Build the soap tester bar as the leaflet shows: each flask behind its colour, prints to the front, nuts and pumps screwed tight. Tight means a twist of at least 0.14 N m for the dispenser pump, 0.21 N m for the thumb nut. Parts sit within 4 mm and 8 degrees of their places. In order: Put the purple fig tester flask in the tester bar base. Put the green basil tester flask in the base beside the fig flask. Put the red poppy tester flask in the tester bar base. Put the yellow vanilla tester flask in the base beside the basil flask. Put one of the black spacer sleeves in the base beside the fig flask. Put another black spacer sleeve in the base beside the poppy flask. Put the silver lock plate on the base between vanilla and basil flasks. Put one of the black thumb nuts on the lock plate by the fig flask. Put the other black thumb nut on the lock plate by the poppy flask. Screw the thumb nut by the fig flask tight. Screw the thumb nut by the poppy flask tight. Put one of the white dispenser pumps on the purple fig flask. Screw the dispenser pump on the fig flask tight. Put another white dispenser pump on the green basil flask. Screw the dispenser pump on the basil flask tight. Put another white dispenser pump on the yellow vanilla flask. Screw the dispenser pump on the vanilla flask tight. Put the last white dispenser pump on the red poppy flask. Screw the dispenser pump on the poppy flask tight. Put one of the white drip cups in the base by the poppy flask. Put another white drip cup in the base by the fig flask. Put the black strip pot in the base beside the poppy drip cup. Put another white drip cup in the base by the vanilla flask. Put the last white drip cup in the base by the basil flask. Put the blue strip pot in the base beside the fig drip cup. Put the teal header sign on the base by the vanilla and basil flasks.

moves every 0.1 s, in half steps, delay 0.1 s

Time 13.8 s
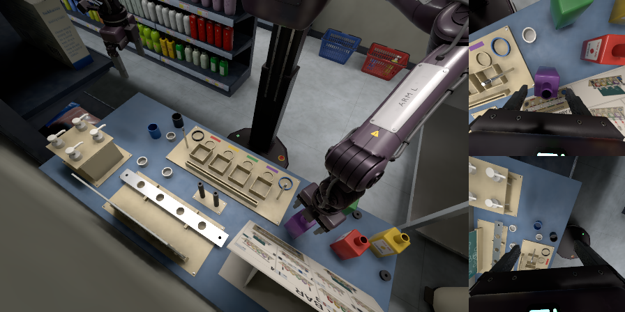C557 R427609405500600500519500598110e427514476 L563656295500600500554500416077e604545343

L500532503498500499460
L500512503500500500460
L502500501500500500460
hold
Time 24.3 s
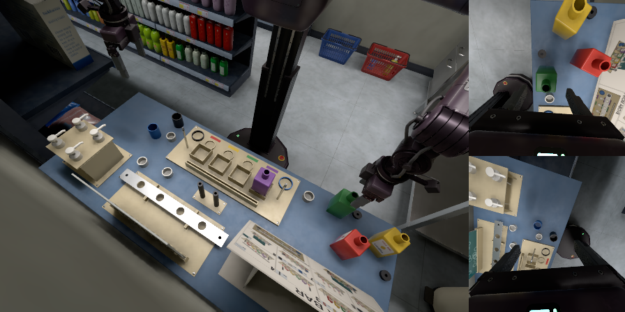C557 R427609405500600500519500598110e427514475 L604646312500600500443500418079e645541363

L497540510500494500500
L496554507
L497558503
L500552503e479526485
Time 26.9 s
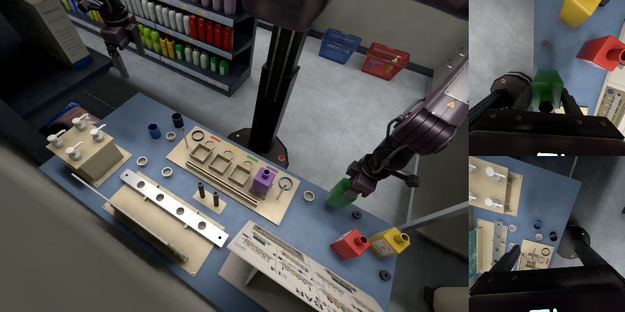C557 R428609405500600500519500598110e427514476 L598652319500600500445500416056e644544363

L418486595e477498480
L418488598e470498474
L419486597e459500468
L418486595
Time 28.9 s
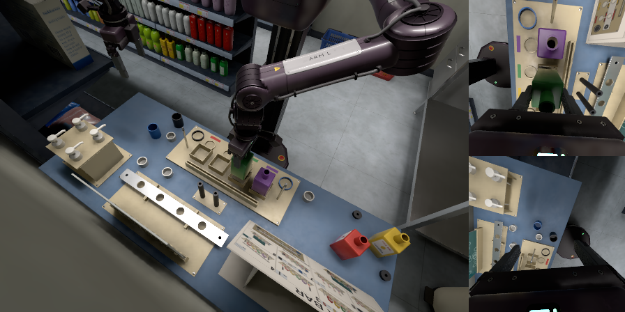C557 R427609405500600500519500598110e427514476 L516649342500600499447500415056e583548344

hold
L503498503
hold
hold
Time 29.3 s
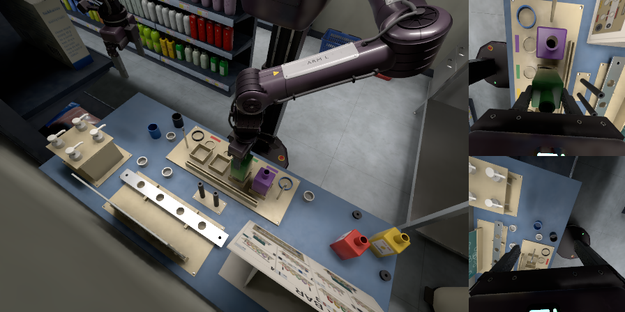C557 R427609405500600500519500598110e427514476 L516651342500600499447499415056e583548344

hold
L504498501
L506498500
hold
hold
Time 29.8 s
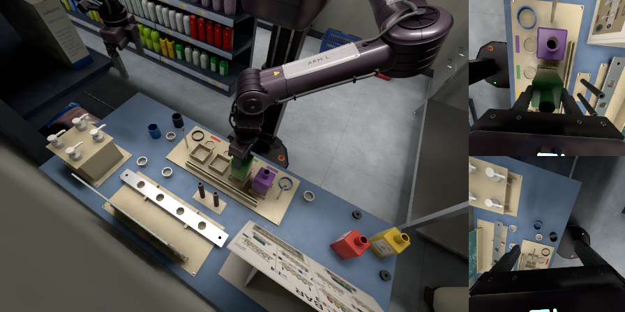C557 R427609405500600500519500598110e427514476 L517651342500600499447499415056e583549344

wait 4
L502508501
L500518503
L500526503
L500530500
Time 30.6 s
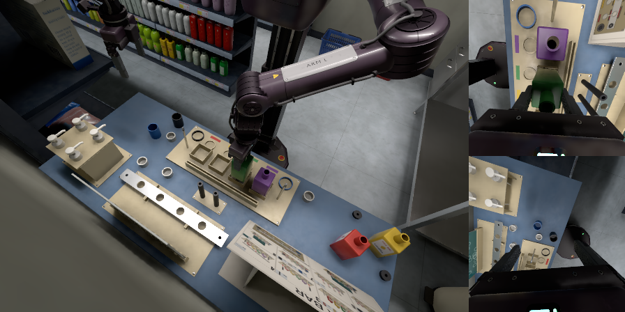C557 R427609405500600500519500598110e427514476 L517653342500600499447500415056e583550344

L503530503
L504526501500500500512
L504514501
L502504501
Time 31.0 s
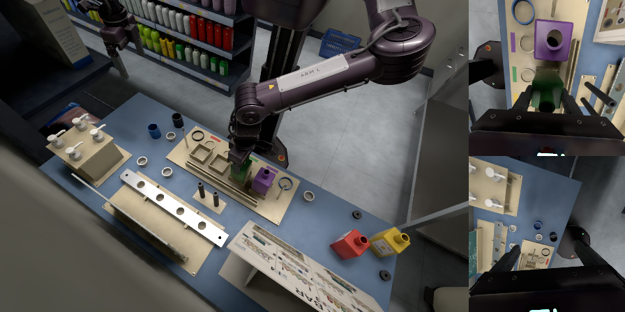C557 R427609405500600500519500598110e427514476 L516660342500600499447500415056e581554345

L502500501
hold
hold
hold
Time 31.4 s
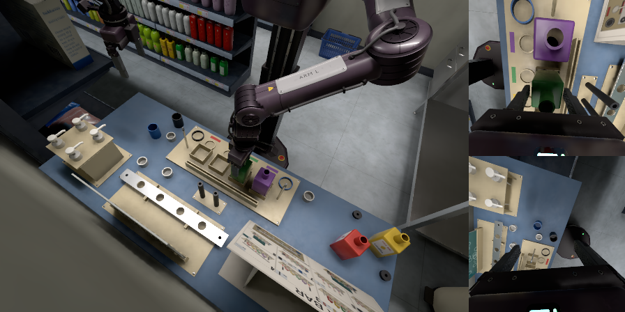C557 R427609405500600500519500598110e427514476 L516661342500600499447500415068e581554345

hold
L504476501
L504454501
L502442501e505468494
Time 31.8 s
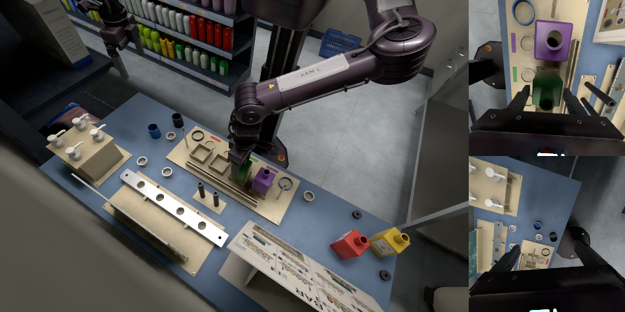C557 R427609405500600500519500598110e427514476 L516657342500600499447500415068e581553345

L504442501e510466495
L506444500e508468497
L511448494e515476497
L532462478500494500500e532484496
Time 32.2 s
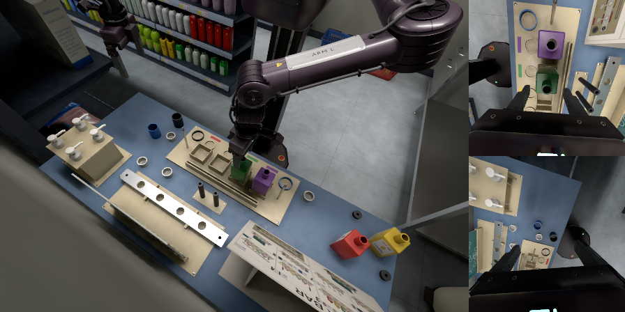C557 R427609405500600500519500598110e427514476 L517645342500600499447499415068e584546343

L555474460500484500503e546488495
L577486445502472501500e564492497
L592496434502464501500e571494500
L598500429500460500500
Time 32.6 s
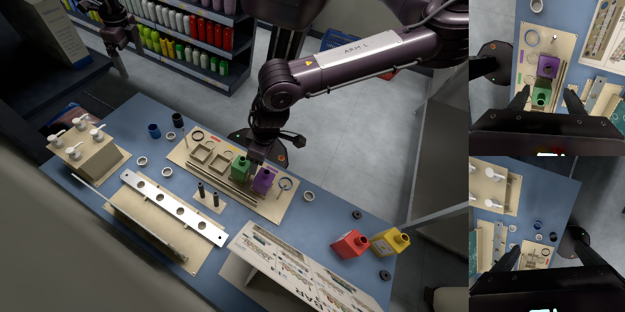C557 R427609405500600500519500598110e427514476 L530640332500600500461500408068e595543343

L600500427500458500503
L600500427500458500500
L598498429500458500500
L598498429500458500500
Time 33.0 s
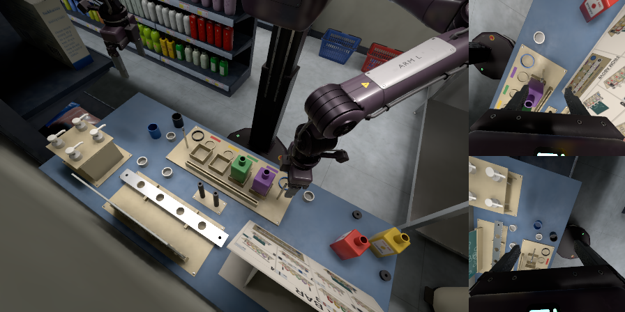C557 R427609405500600500519500598110e427514476 L552640315500600500492500400073e612543345

L598498429498458499500
L597498428498458499500e522500508
L597498428500458500504e510498501
L597498428500458500500e502500501
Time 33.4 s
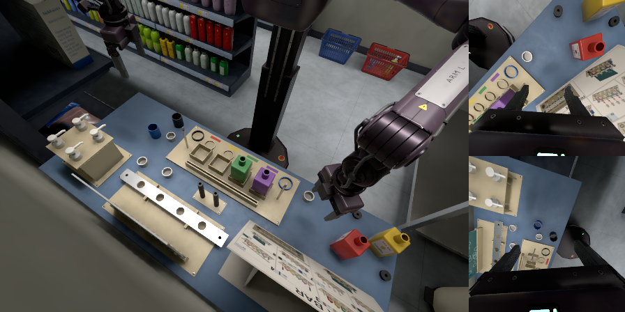C557 R427609405500600500519500598110e427514476 L573640299500600500524500403073e621543348

L595498429498460499505
L589500437498464499500
L575500446498468499500
L554510462498480499500
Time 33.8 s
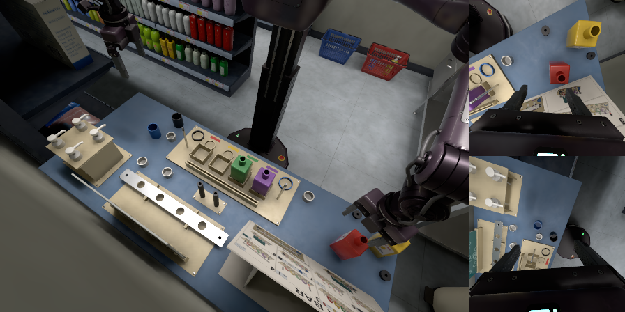C557 R427609405500600500519500598110e427514476 L594641284500600500551500414078e622544348

L535518475
L516522490500498500500
L503520500
L499512504
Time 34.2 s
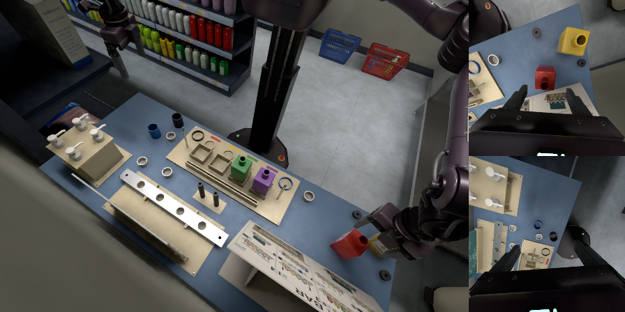C557 R427609405500600500519500598110e427514476 L600645279500600501557500418078e616547347

hold
hold
hold
hold
L499498504
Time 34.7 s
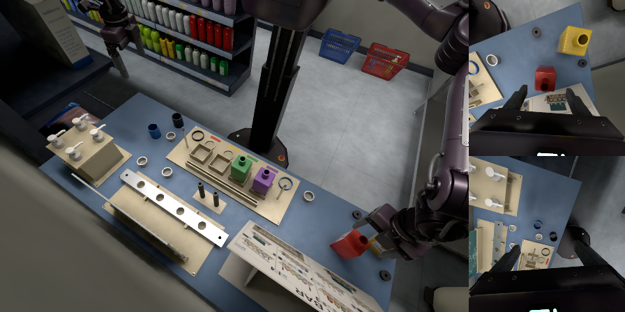C557 R427609405500600500519500598110e427514476 L600646279500600500557500418078e616548346

L498496506
L499496507
hold
hold
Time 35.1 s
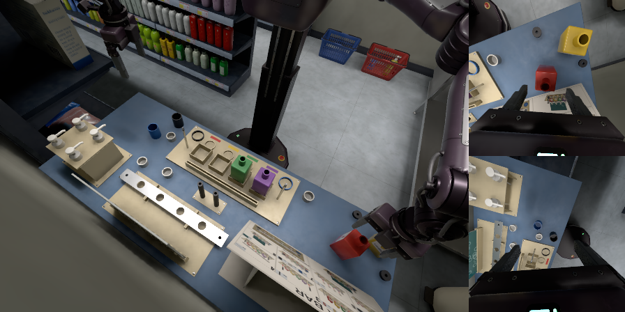C557 R427609405500600500519500598110e427514476 L600646279500600500557500418078e616548346

L499498504
L498506506
L498524509
L499544510
L499556507
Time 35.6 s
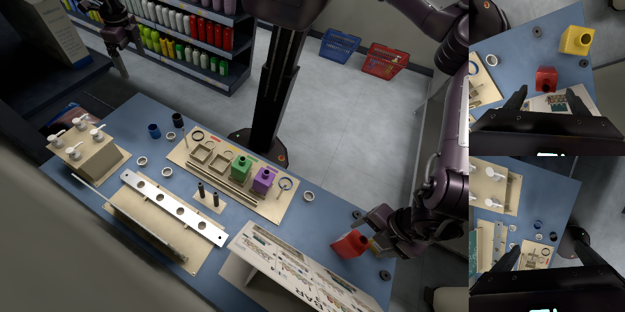C557 R427609405500600500519500598110e427514476 L600648280500600500557500418078e616549347

L499558504
L500550503
L502534504497502500460
L500514506497502500460
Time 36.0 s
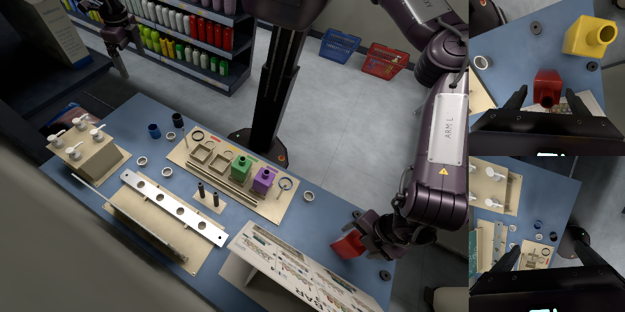C557 R427609405500600500519500598110e427514476 L599661280500600501557500418078e610557346

L502502504500500500460
hold
hold
L499496504500500500460
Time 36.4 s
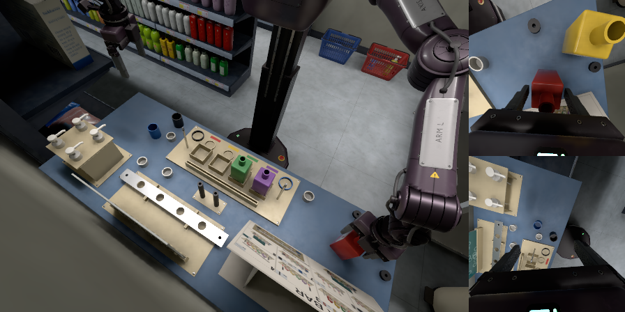C557 R428609405500600500519500598110e427514476 L600663280500600500556500417064e609558346

L499496504500500500490
L500496506500500500490
L500496506498500499490
hold
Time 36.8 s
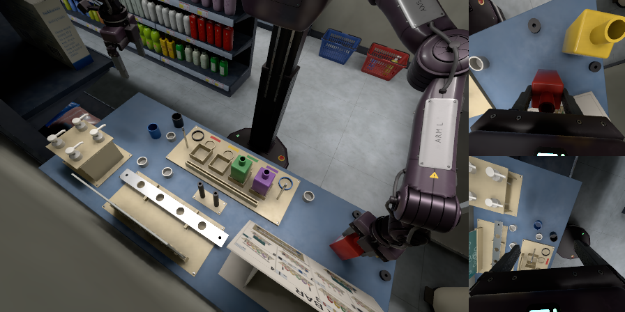C557 R427609405500600500519500598110e427514476 L599663280500600500556500417056e608558346

hold
hold
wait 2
L496478507
L488460514
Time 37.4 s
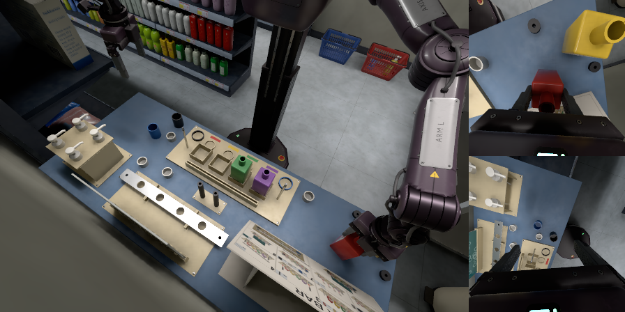C557 R427609405500600500519500598110e427514476 L600663280501600500556499417056e609558346

L472446526e534458503
L452438540
L436428550
L426420555502500501500
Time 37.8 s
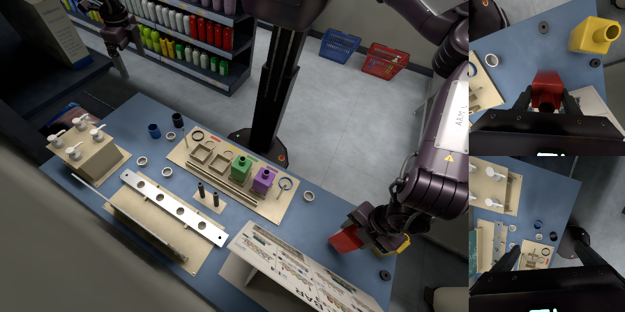C557 R428609405500600500519500598110e427514476 L593653284501600499556499417056e618550347

L423418558
L422418560e503470500
Re501498493 L419422560500504500500e487456494
L415426562500510500500e474442491
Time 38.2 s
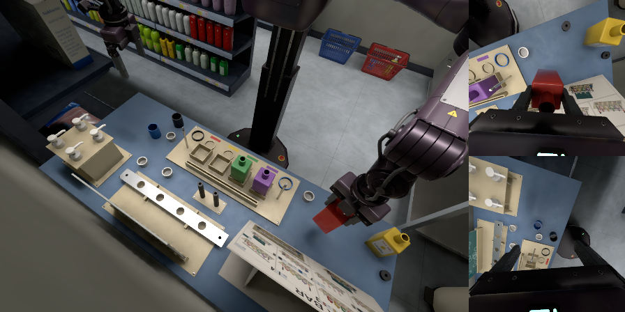C557 R427609405500600500519500598110e427514476 L577636296500600499556499417056e623543349

L411436566502520501500e459440489
L409446569503528500500e449448488
L406458572501536498500e442462487
L403468572500546500500e431460488
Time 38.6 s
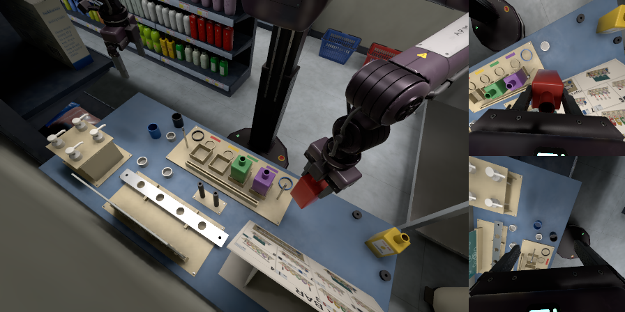C557 R427609405500600500519500598110e427514476 L557622310500600500544500410056e617531347

L402480574500554500500e424466490
L401488575500560500500e416480491
L401496575502564501500e413486494
L400500573502564501500e406490498
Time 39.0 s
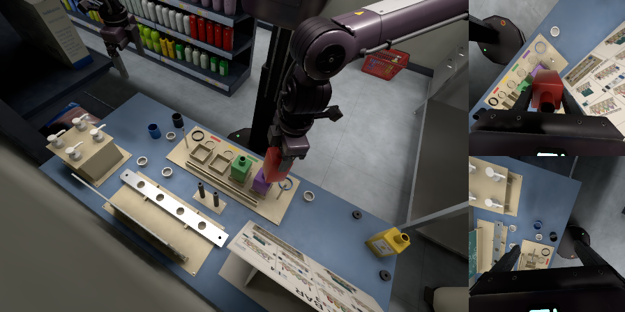C557 R427609405500600500519500598110e427514476 L535618326501600499506499400056e602524345

L402508574500558500500e401496504
L403518572499550502500e400508509
L405530571500540503500e398516515
L410542568502530501500
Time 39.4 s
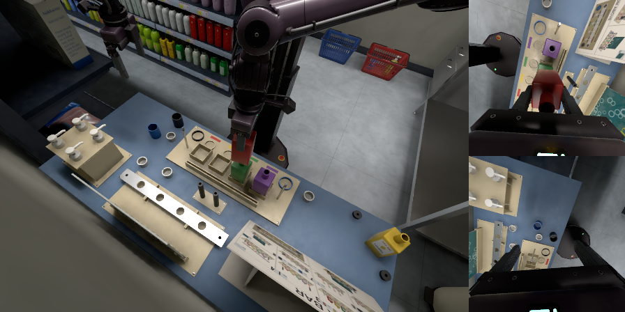C557 R427609405500600500519500598110e427514476 L513620341501600500462500407056e581523346

L415554564500520500500
L418562561499510502500
L423566558
L430566553
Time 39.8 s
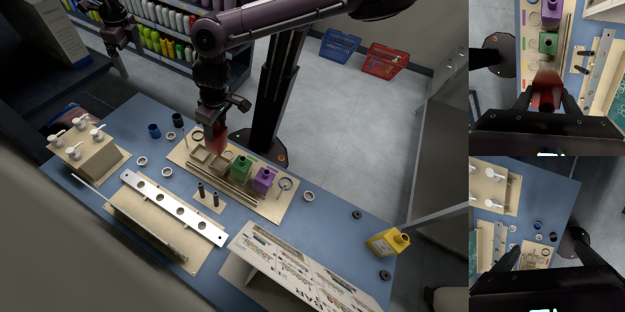C557 R427609405500600500519500598110e427514476 L493632355501600500447500415056e560530351

L444554544
L458540533
L480530517
L496526507
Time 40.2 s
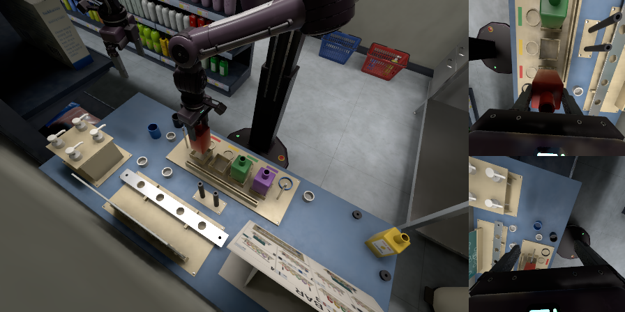C557 R427609405500600500519500598110e427514476 L479644365500600500447500415056e545541360

L503522500
L506520500
L503510500
hold
